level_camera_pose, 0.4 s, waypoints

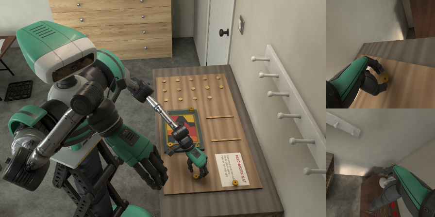R -73 628 497, 0 100 0, 89 0 -45, 96, tips 15 -12 123, 21 106 124, 4 106 125, -13 107 122, -28 104 102. L 111 1267 971, 0 100 1, -79 -1 62, 34, tips 15 -22 124, 24 -71 125, 6 -71 125, -10 -40 66, -22 -39 60. Base. Camera 1319, -2 66 75, 100 4 0
R482657374500600500589500455096t500500500i500500500m500500500r500500500l500500500 L528817493500600501421499562034t500500500i500500500m500500500r500500500l500500500 B500500500

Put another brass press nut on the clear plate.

L528822493500600501421500561034t500499500
